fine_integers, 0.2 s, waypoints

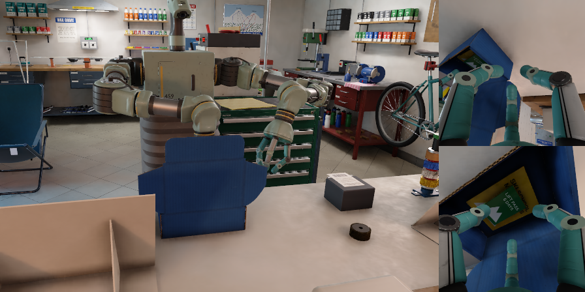R 530 18 951, 5 1 -100, 86 50 5, 71, tips 0 -44 147, 37 21 147, -38 22 147. L 507 222 1004, 22 -37 -90, 9 93 -36, 30, tips 0 23 147, 20 -12 146, -20 -12 147. Base. Camera 1458 -171 1393, -92 23 -30, 23 97 2
53002,1753,95137,15488,26839,510,7139,0,-4415,14696,3737,2144,14706,-3780,2223,14662,50697,22186,100394,647,28514,-5433,2999,0,2296,14683,1971,-1171,14648,-2000,-1157,14657,0,0,0

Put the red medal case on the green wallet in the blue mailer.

52957,1771,95657,15493,26867,459,7187,0,-4393,14695,3802,2235,14726,-3759,2213,14664,50707,22183,100363,643,28523,-5438,2983,0,2296,14687,1971,-1178,14644,-2028,-1181,14669,-4,-2,0
